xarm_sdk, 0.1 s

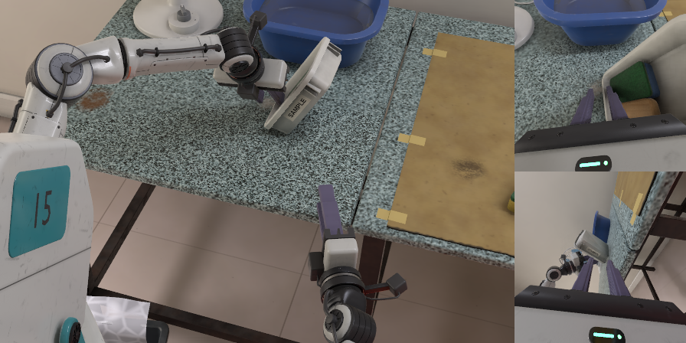R 591 249 51, 39 92 0, 0 0 -100, 32. L 646 556 36, 47 35 -81, 71 -69 11, 31. Camera 79 -492 1004, 33 63 -70, 89 -46 0
right.set_servo_cartesian([590.9, 249.1, 51.5, -89.9, 0.0, -22.9])
right.set_gripper_position(213)
left.set_servo_cartesian([646.2, 556.2, 35.9, 172.2, -34.8, 50.2])
left.set_gripper_position(205)

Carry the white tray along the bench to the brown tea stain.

right.set_servo_cartesian([591.0, 249.0, 51.4, -89.9, 0.0, -22.9])
left.set_servo_cartesian([650.2, 552.6, 38.9, 172.1, -34.8, 50.2])
left.set_gripper_position(206)
